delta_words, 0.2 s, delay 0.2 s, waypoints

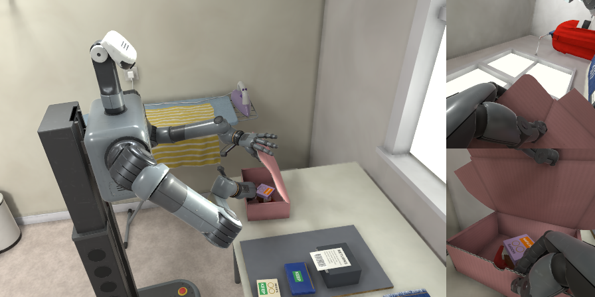R 46 958 1149, -7 84 54, 99 -1 15, 0, tips 17 39 123, 24 54 125, 6 54 124, -13 52 122. L 142 770 1161, 80 50 -32, -21 74 64, 66, tips 45 -36 122, 29 -103 124, 6 -134 120, -22 -144 97. Base. Camera 1034, -3 53 85, 100 5 0

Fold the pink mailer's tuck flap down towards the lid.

R down 1 cw 1 open 1t501513495i499487495m500499499r500496498 L right 2 down 1 tipaway 0 close 16t476499500i499508503m500500499r500500500 B500500500
